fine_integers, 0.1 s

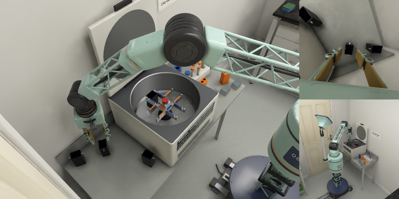R 638 -801 155, 0 0 -100, 84 -55 0, 62. Base. Camera 875 -159 1167, -45 -46 -77, -66 74 -6
63761,-80092,15485,27616,14930,26,6219,0,0,0

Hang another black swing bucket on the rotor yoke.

63679,-80035,13485,27686,14816,21,6220,-3,0,0
